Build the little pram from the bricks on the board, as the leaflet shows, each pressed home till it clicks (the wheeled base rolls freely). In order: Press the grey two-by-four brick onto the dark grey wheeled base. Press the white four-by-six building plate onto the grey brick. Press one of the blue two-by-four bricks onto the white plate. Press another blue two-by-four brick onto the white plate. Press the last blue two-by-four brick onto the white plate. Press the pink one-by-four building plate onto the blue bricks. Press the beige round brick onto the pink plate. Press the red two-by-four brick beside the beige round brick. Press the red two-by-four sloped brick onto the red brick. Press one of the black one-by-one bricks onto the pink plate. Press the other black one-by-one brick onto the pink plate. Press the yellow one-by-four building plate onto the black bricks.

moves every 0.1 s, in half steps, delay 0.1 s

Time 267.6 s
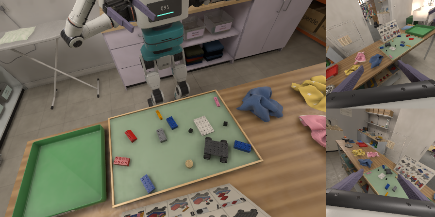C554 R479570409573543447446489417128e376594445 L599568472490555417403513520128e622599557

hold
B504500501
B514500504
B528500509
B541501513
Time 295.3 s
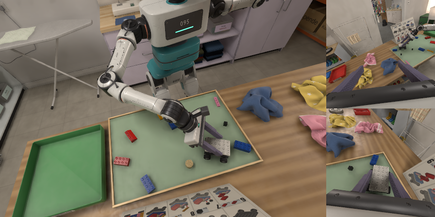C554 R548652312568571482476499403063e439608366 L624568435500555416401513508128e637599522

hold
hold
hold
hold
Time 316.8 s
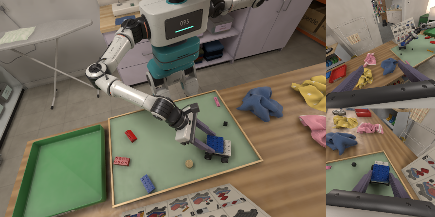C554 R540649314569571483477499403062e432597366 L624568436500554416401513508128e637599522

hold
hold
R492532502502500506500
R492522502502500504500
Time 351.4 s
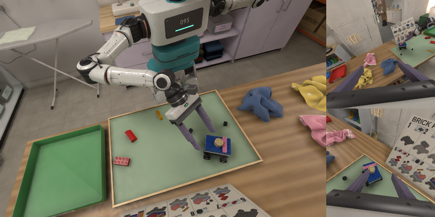C554 R528634311549571449428500430082e424591369 L625568435500555416401513508128e636599522

R394504493502532502500
R394506491500534500500
R394510491500534500500
R394514491500534502500
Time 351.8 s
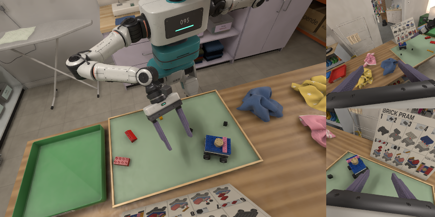C554 R505635309535571439413500451082e411591377 L625568435500555416401513508128e636599522

R394516491500534502500
R394516491500532500500
R394518491500532500500
R394522491502532502500
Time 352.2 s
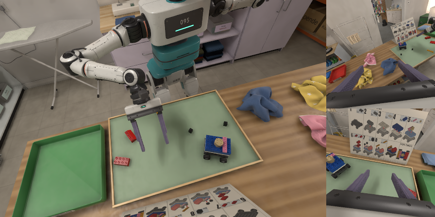C554 R481638307518571432403500474082e401592386 L625568435500555416401513508128e636599522

R396526491502532502500
R398528489500532500500
R402536489500532500500
R410542489500528500500
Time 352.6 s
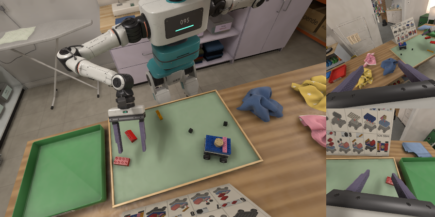C554 R458643305501571430400500498082e394592394 L625568435500555416401513508128e636599522

R438540488500518500500
R464536489500510502500
R486522494500506502500
R498506498
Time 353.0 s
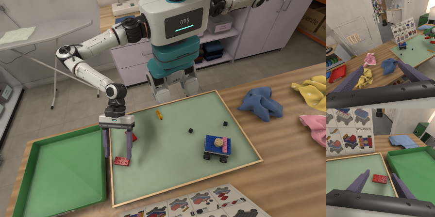C554 R443652303490571431401500513082e392593397 L624568435500555416401513508128e636599522

hold
hold
R500500500
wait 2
R502514498e500514500
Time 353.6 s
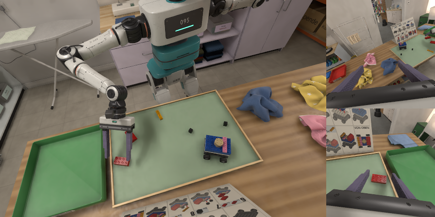C554 R443653303489571431401500515082e392593397 L625568435500555416401513508128e636599522

R502528494500498500500
R502530492
R500526492
R500526494
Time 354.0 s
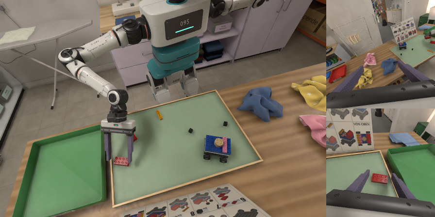C554 R443658301490571430401499514082e393596396 L624568435500555416401513508128e637599522

R500522494500500498460
R498514494498500498460
R500508498500500500460
hold
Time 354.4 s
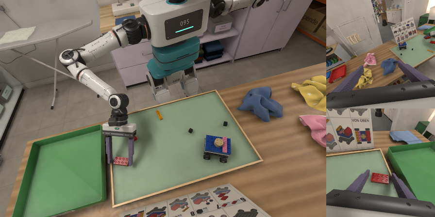C554 R443662300491571430401500514074e393597395 L624568435500555416401513508128e637599522

R500500500500500500460
R500500500500500500490
R498500500500500500490
R500500500500500500490
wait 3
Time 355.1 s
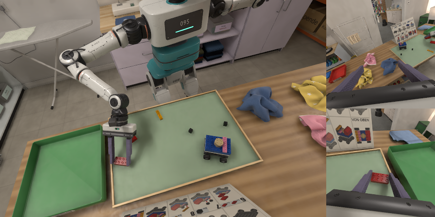C554 R443662300491571430401500514062e394597395 L625568435500555416401513508128e637599522

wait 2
R502474500
R506444500500496500500
R530426503500486500500
R556422504500476500500
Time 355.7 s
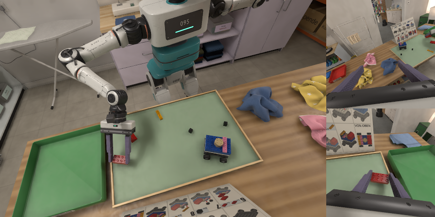C554 R444654300492571430401500511062e393596395 L625568435500555416401513508128e637599522

R576432506500468500500
R586446507500464500500
R590458509500462500500
R590466509500462500500
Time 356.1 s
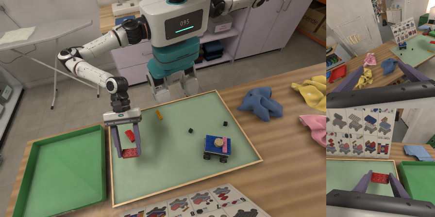C554 R461640302510571430401500486062e394594394 L625568435500555416401513508128e637599522

R590474509500462500500e515494478
R588478509500462498500e519492475
R588480509500462498500
R588482511500462500500
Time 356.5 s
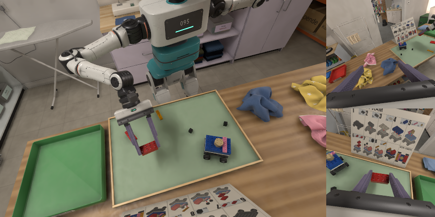C554 R481635304529571436409500458062e398593389 L625568435500555416401513508128e637599522

R588486513500462500500
R586488511500462500500
R586490513500460498500
R586492513500462498500
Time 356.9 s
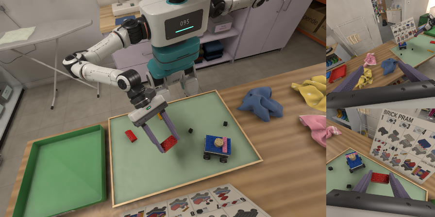C554 R501631307546571448425500434062e405594382 L625568435500555416401513508128e637599522

R586494513498462500500
R587496515498462500500e547498467
R585500515500462500500
R584500513500462500500
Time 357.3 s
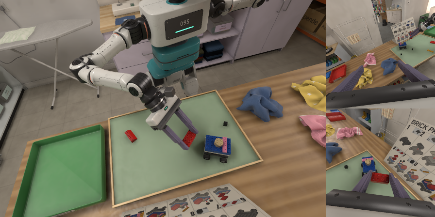C554 R520630310560571463448500415062e415594375 L625568435500555416401513508128e637599522

R582506513500462500500
R576512514500466498500
R558518512500474498500
R538522507498482500500
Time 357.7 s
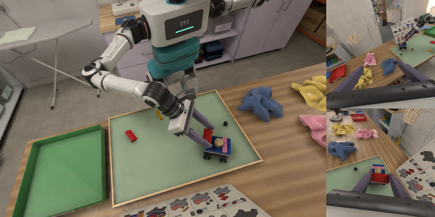C554 R537632313568571481472501404062e428596368 L625568435500555416401513508128e637599522

R518514501
hold
R498500502500500500500
hold
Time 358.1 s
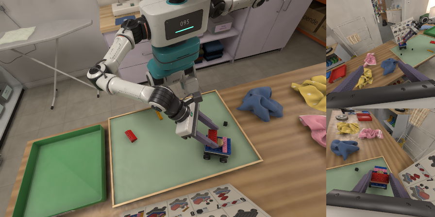C554 R541635313569571484478500402062e433598366 L624568435500555416401513508128e637599522

R500500500
hold
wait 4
R498510500
R494522502
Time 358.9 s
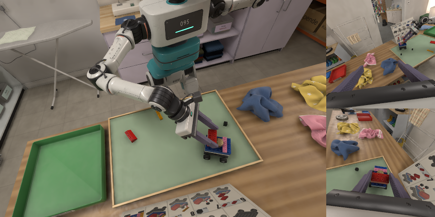C554 R541635314569571484478500402062e433598366 L625568435500555416401513508128e637599522

R496528502
R498526500
R500520498
R502512498
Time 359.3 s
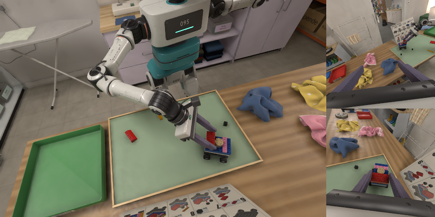C554 R540641314569571484478500402062e432600367 L625568435500555416401513508128e637599522

R502508500
R500506500
R500506500
hold
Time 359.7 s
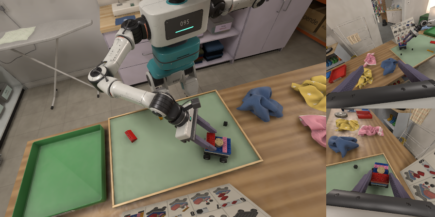C554 R540642314569571484478500402062e432601367 L625568435500555416401513508128e637599522

hold
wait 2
R498514500500500502500
R498524500502500504500
R498532500502500506500
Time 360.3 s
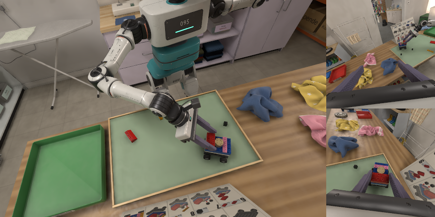C554 R541642314569571484478500402062e432601367 L624568435500555416401513508128e637599522

R496538500
R496542500502500508500
R496542500
hold
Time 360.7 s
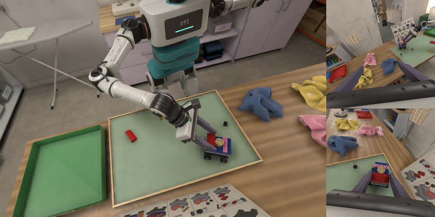C554 R541643314569571484478499402062e433602367 L624568436500554416401513508128e637599522

hold
hold
R494532502502500506500
R494522502
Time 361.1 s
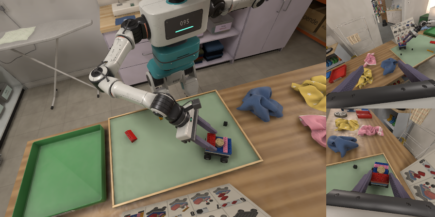C554 R541643314569571484478500403062e433602366 L624568436500554416401513508128e637599522

R496514500502500504500
R498508500502500502515
R498504500502500500500
R500500500
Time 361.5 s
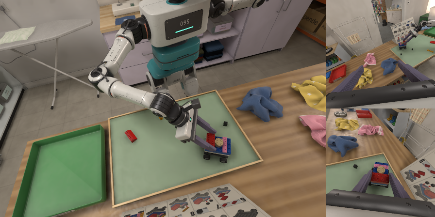C554 R540643314568571484478500403062e432602367 L625568435500555416401513508128e637599522

hold
R502500500500500500500
hold
hold
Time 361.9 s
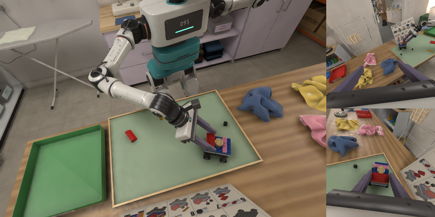C554 R540643314569571484478500403073e432602367 L625568435500555416401513508128e637599522

hold
R494480502500500500504
R488460502500504500500
R474458505500516502500
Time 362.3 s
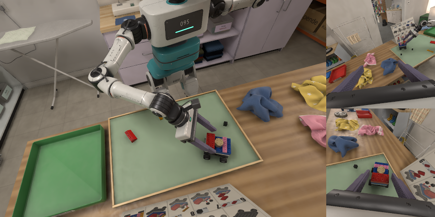C554 R540641314569571484478500403081e432601367 L625568435500555416401513508128e637599522

R462470507502526504500e460470513
R452482505502534504500
R448488506502536504500
R448496508502538504500
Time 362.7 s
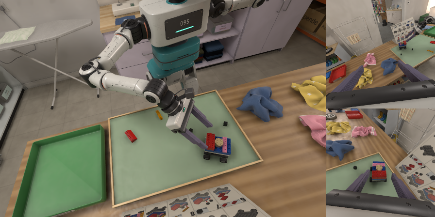C554 R532634315563573473460500408081e424595369 L625568435500555416401513508128e637599522

R448498508502538504500
R448500510504538504500
R448500510504538504500
R448502508504538504500
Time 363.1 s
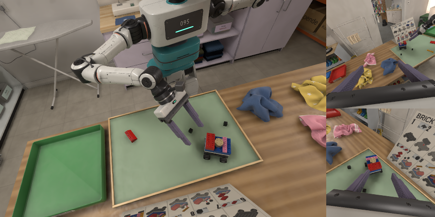C554 R521633317551575457436500423081e417593373 L625568435500555416401513508128e637599522

R448504510504538502500
R446506510504540502500
R446508512504540504500
R446508512504538504500
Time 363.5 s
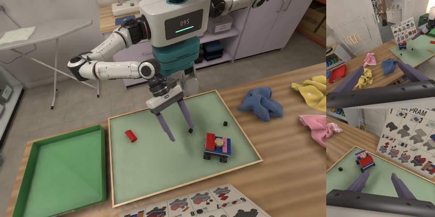C554 R509634319535577446416500446081e413592375 L624568435500555416401513508128e637599522

R446508510504538502500
R446508512506538502500e498492504
R448508514506538502500e500490500
R448508514504538502500
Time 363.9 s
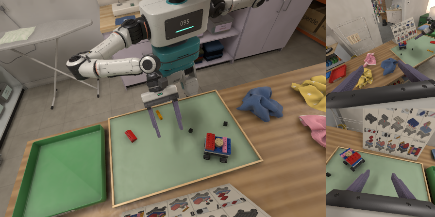C554 R497636321517579441404500472081e412591376 L624568435500555416401513508128e637599522

R446510514504538502500
R446512512506538500500
R448512514506538500500
R446514516504538500500
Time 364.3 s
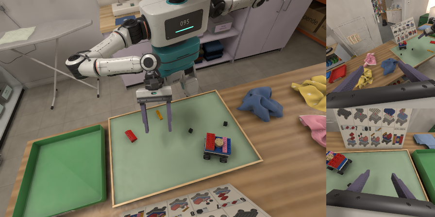C554 R485638324500581441400501501081e412591377 L625568435500555416401513508128e637599522

R446514516504538500500
R446514514506538500500
R446514514506538500500
R448518516504538500500
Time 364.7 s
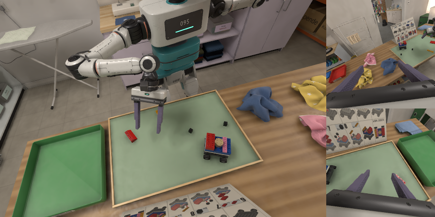C554 R473641328484583447405501530081e411592377 L624568435500555416401513508128e637599522

R448520516504538498500
R446522516504538498500
R446522516504538498500
R446528514504538498500
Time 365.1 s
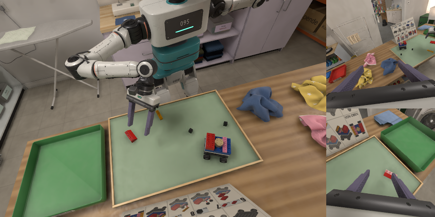C554 R462645331471585456417501556081e409593379 L625568435500555416401513508128e637599522

R450532512504536498500
R458536507502528498500
R470536505502518500500
R484522502500508500500
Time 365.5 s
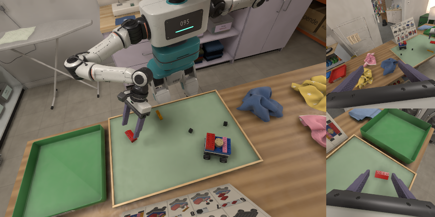C554 R451652333462587467435501576081e406595381 L625568435500555416401513508128e637599522

R496506500500502500500e500494500
hold
hold
hold
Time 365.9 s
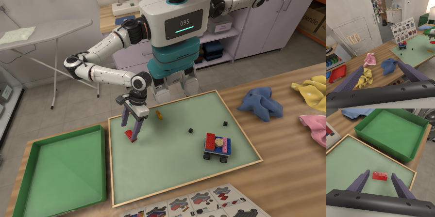C554 R449655334461587469438500578081e405595382 L625568435500555416401513508128e637599522

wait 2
R496520496
R492540492
R490542492
R492534494500500500460
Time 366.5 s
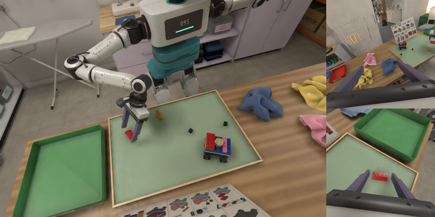C554 R448659333461587469438500578081e405596382 L625568435500555416401513508128e637599522

R496522498500500500460
R500510498500498500460
hold
R500500500500500500500
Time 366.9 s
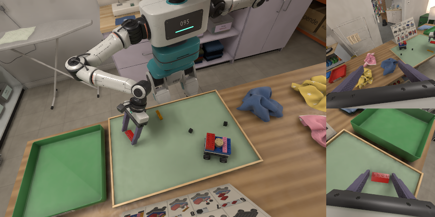C554 R447664332461587469437500578081e405598382 L625568435500555416401513508128e637599522

R500500500500500500460
R500500500500500500490
R500500500500500500490
R500500500500500500490
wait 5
R500474500
R506446500500496500500
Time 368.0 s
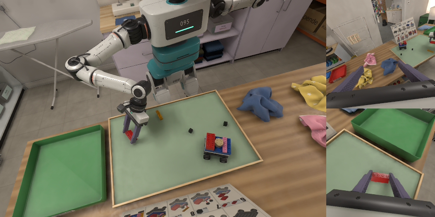C554 R447664332461587469437500578062e405598382 L625568435500555416401513508128e637599522

R524430493500484500500
R540428489500472500500
R552440484500466500500
R556456484500464500500
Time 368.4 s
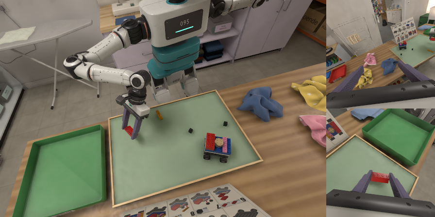C554 R452650331465587464428500570062e405594382 L625568435500555416401513508128e637599522

R556466484500462500500
R556472484500462500500e512486492 Le500500500
R556476486500462500500
R556478486500462498500
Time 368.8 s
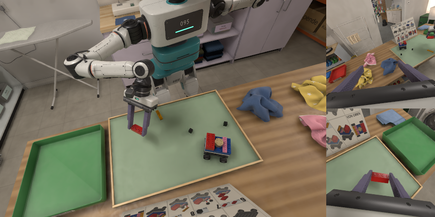C554 R464642327476587456412499547062e409592379 L624568435500555416401513508128e637599522

R556482486500462498500
R556484486500462500500
R556484486500462500500
R556486486500462498500
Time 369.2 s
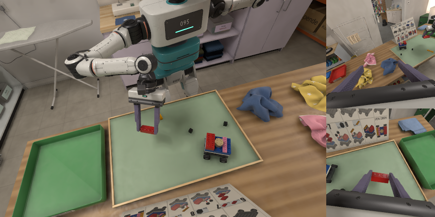C554 R476638324490587451402499519062e411591377 L624568435500555416401513508128e637599522

R558488488498462498500
R558488488498462500500
R556490488500462500500
R556490488500464498500
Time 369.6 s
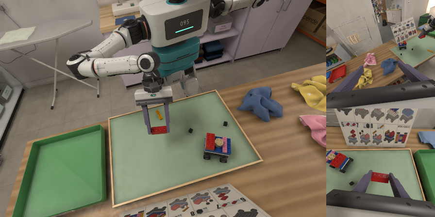C554 R489635322505587450401499490062e415590375 L624568435500555416401513508128e637599522

R556492490500464498500
R556494492500462500500e520494489
R556494490500462500500e520494489
R556494490500462500500e520496489
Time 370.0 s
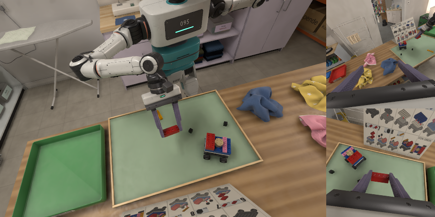C554 R501633319519587454407500462062e419590372 L625568435500555416401513508128e637599522

R554496490500462500500
R554496492500462498500
R556496492500462498500
R554498492498462500500
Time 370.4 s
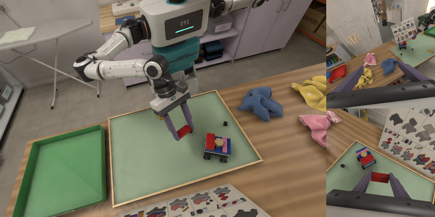C554 R514632317531587462422500437062e424589369 L625568435500555416401513508128e637599522

R554500492498462500500
R554500492500462500500
R554502492500462500500
R554504492500462498500
